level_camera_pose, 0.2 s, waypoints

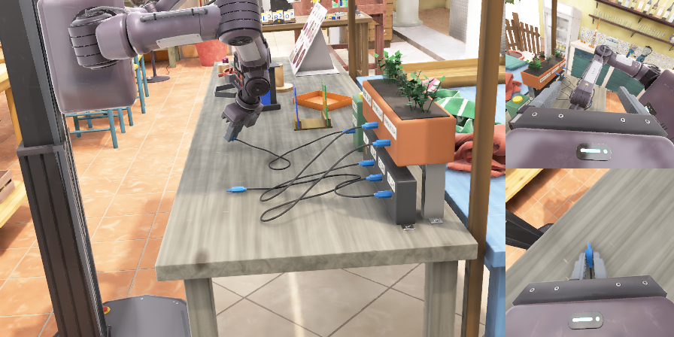R -101 508 1597, -41 83 38, 68 0 74, 13. L -40 107 1618, 15 19 -97, -96 -19 -19, 110. Base. Camera 1342, -3 36 93, 100 8 0
R475627649459583538568500574013 L490527654515519403404481481110 B500500500

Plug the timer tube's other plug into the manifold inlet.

R477622647465584541576500565000
